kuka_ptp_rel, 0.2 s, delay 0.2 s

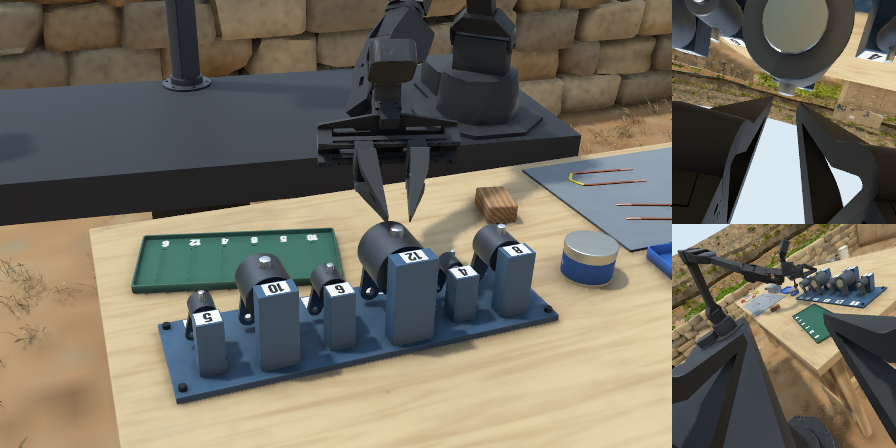R joints 4 -24 163 106 70 51, 262 -272 197, 36 93 -8, 91 -36 -20, 66. L joints 40 25 103 -115 33 131, 567 172 128, 93 -14 -34, 15 99 0, 21. Camera 1215 -41 480, -86 20 -48, 22 97 1

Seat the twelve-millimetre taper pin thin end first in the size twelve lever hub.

L: PTP_REL {A1 1.32, A2 -6.56, A3 4.09, A4 -0.08, A5 0.00, A6 0.15}
L: GRIP(39.7)
